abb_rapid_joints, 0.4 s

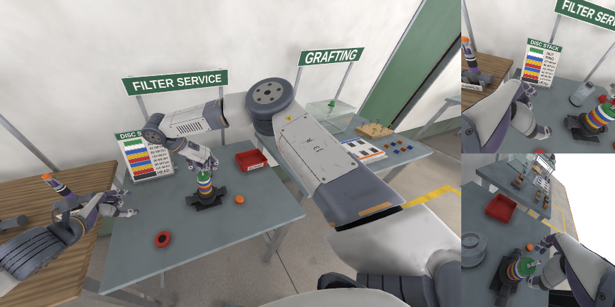R joints 104 2 -116 70 102 -107 164, 559 -66 215, 0 0 -100, -21 -98 0, 56, tips 15 12 124, 23 83 126, 6 83 126, -10 40 66, -21 39 59. L joints 26 70 -43 129 30 -38 105, 509 188 190, 26 -72 -64, -94 -33 0, 50, tips 15 -2 124, 15 -92 125, 6 -43 74, -10 -40 66, -22 -39 59. Torso joints 728. Base. Camera 130 -29 649, 71 -26 -65, -34 -94 0
T_ROB_R: MoveAbsJ [104.0,2.2,-116.0,70.5,102.3,-107.5,163.9], vmax, fine, tool0;
T_ROB_R: g_MoveTo 56.2;
T_ROB_R: Set_thumb [15.3,11.5,124.4];
T_ROB_R: Set_index [23.4,82.6,125.6];
T_ROB_R: Set_middle [6.4,82.7,125.5];
T_ROB_R: Set_ring [-10.0,40.2,65.8];
T_ROB_R: Set_little [-21.2,38.8,59.2];
T_ROB_L: MoveAbsJ [25.6,69.5,-43.4,128.6,30.4,-38.2,105.4], vmax, fine, tool0;
T_ROB_L: g_MoveTo 50.1;
T_ROB_L: Set_thumb [15.3,-2.4,124.4];
T_ROB_L: Set_index [15.0,-91.5,124.9];
T_ROB_L: Set_middle [6.0,-43.4,74.2];
T_ROB_L: Set_ring [-10.1,-40.0,66.2];
T_ROB_L: Set_little [-21.6,-38.5,59.4];
Set_torso [728.4];
Set_base [0.0,0.0,0.0];

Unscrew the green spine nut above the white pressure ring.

T_ROB_R: MoveAbsJ [99.3,0.9,-116.5,65.4,103.5,-107.1,169.2], vmax, fine, tool0;
T_ROB_R: g_MoveTo 56.0;
T_ROB_R: Set_thumb [15.4,11.6,124.4];
T_ROB_R: Set_index [23.4,82.6,125.7];
T_ROB_R: Set_middle [6.4,82.6,125.6];
T_ROB_R: Set_ring [-10.2,40.3,65.2];
T_ROB_R: Set_little [-21.0,39.0,58.5];
T_ROB_L: Set_thumb [15.3,-2.3,124.4];
T_ROB_L: Set_index [15.4,-91.5,125.1];
T_ROB_L: Set_middle [6.0,-43.4,74.9];
T_ROB_L: Set_ring [-10.2,-40.1,66.5];
T_ROB_L: Set_little [-21.3,-38.5,59.4];
Set_base [0.0,-0.1,0.0];
